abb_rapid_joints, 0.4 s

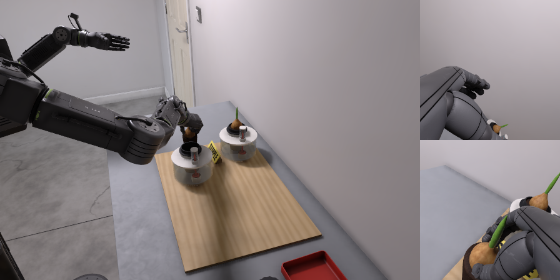R joints 53 29 -74 79 31 -45 80, 622 -70 117, 7 40 -91, 99 -17 0, 29, tips 13 19 104, 20 59 105, 5 62 105, -8 34 51, -17 33 47. L joints 11 49 2 119 79 -43 83, 528 219 418, 27 -96 -3, -93 -27 27, 81, tips 13 10 103, 18 -89 104, 3 -89 105, -11 -90 102, -24 -88 86. Torso joints 897. Base. Camera 22 -961 746, 52 67 -53, 77 -63 -4
T_ROB_R: MoveAbsJ [53.4,28.7,-74.4,79.0,31.0,-45.2,80.2], vmax, fine, tool0;
T_ROB_R: g_MoveTo 29.1;
T_ROB_R: Set_thumb [13.1,18.6,104.2];
T_ROB_R: Set_index [19.6,58.6,105.0];
T_ROB_R: Set_middle [5.1,62.0,104.9];
T_ROB_R: Set_ring [-8.0,33.9,51.5];
T_ROB_R: Set_little [-17.1,32.7,46.7];
T_ROB_L: MoveAbsJ [11.1,48.7,2.2,119.2,79.0,-43.4,82.9], vmax, fine, tool0;
T_ROB_L: g_MoveTo 80.6;
T_ROB_L: Set_thumb [12.6,10.3,103.3];
T_ROB_L: Set_index [17.8,-89.0,104.3];
T_ROB_L: Set_middle [3.3,-89.5,105.3];
T_ROB_L: Set_ring [-10.6,-90.1,102.1];
T_ROB_L: Set_little [-23.7,-87.9,85.8];
Set_torso [897.0];
Set_base [0.0,0.0,0.0];

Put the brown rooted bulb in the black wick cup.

T_ROB_R: MoveAbsJ [54.2,29.4,-74.0,80.7,31.8,-46.8,80.1], vmax, fine, tool0;
T_ROB_R: g_MoveTo 14.1;
T_ROB_R: Set_thumb [13.1,32.8,101.2];
T_ROB_R: Set_index [19.6,53.7,104.0];
T_ROB_R: Set_middle [4.8,52.1,102.8];
T_ROB_R: Set_ring [-8.0,33.8,48.4];
T_ROB_R: Set_little [-17.4,33.8,43.6];
T_ROB_L: MoveAbsJ [11.0,48.8,2.2,119.3,79.0,-43.3,82.9], vmax, fine, tool0;
Set_base [0.2,0.0,0.0];
